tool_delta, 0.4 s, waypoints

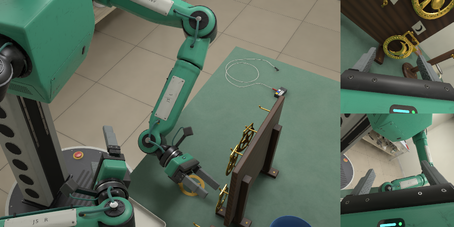R -160 756 620, -26 13 96, 34 -92 21, 100. L 101 982 666, 75 19 -63, -41 -61 -68, 89. Camera 1064, 0 72 70, 100 0 0

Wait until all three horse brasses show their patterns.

R500500500 L563508423498503502518
